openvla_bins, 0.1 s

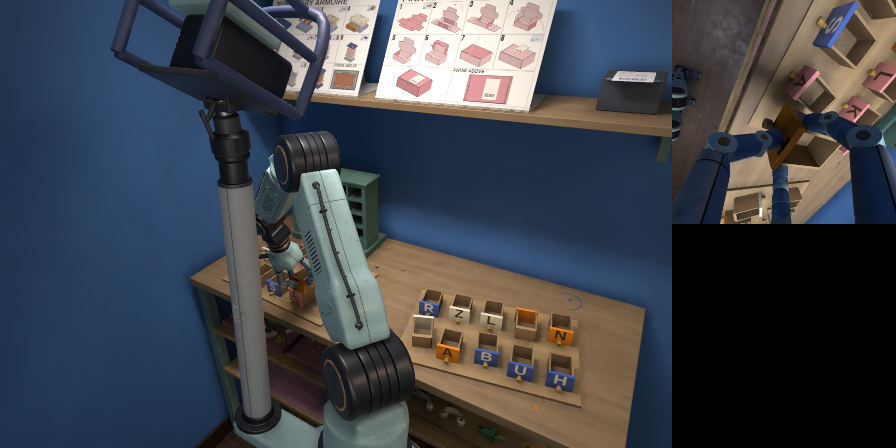R -112 162 1281, 24 71 66, 55 -66 51, 35, tips 0 -10 142, 31 13 146, -31 13 146. Base. Camera 871, -6 -88 -47

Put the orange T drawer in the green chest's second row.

128 128 128 128 128 128 37 128 128 128 128 128 128 128 128 128 128 133 128
